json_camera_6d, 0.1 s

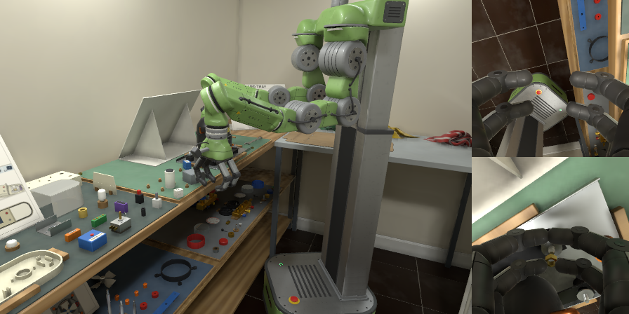R -115 -86 1514, -2 96 29, 81 -15 56, 0, tips 18 -8 130, 18 5 130, -18 12 131, -18 -11 130. L -58 87 928, -4 95 31, -77 -23 60, 35, tips 18 26 131, 18 -25 131, -18 -26 131, -18 25 130. Base. Camera 1248, 2 -96 -29
{"right": {"position": [-0.115, -0.086, 1.514], "rotation": [-0.580, -0.250, 0.776, 0.815, -0.155, 0.559], "gripper": 0.000, "thumb": [0.018, -0.008, 0.130], "index": [0.018, 0.005, 0.130], "middle": [-0.018, 0.012, 0.131], "ring": [-0.018, -0.011, 0.130]}, "left": {"position": [-0.058, 0.087, 0.928], "rotation": [-0.640, 0.219, -0.737, -0.768, -0.229, 0.598], "gripper": 0.035, "thumb": [0.018, 0.026, 0.131], "index": [0.018, -0.025, 0.131], "middle": [-0.018, -0.026, 0.131], "ring": [-0.018, 0.025, 0.130]}, "base": [0.000, 0.000, 0.000]}

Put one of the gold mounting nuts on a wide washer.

{"right": {"position": [-0.116, -0.086, 1.516], "rotation": [-0.579, -0.250, 0.776, 0.815, -0.154, 0.559], "gripper": 0.000, "thumb": [0.018, -0.007, 0.129], "index": [0.018, 0.002, 0.128], "middle": [-0.018, 0.009, 0.129], "ring": [-0.018, -0.008, 0.129]}, "left": {"position": [-0.058, 0.087, 0.928], "rotation": [-0.640, 0.218, -0.737, -0.768, -0.229, 0.599], "gripper": 0.036, "thumb": [0.018, 0.026, 0.131], "index": [0.018, -0.025, 0.131], "middle": [-0.018, -0.026, 0.130], "ring": [-0.018, 0.025, 0.131]}, "base": [0.000, 0.000, 0.000]}
